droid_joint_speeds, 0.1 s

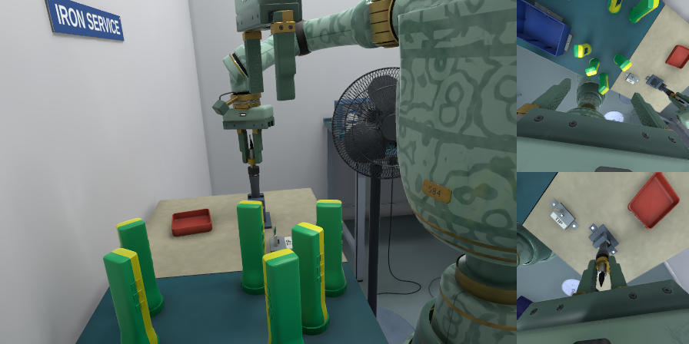R joints 88 80 -97 124 111 -95 26, 354 -360 169, -2 2 -100, 74 -68 -3, 22. L joints 121 8 -98 92 147 -103 113, 411 -26 359, 0 0 -100, 0 -100 0, 110. Torso joints 370. Base. Camera 564 434 400, -26 -92 -31, -95 29 -7

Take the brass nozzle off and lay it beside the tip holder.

[-0.01, 0.00, -0.01, 0.22, -0.39, -0.04, 0.31, 0.88, 0.00, 0.00, 0.00, -0.01, 0.00, 0.00, 0.00, 0.00, -0.001, 0.000, 0.000, 0.00]
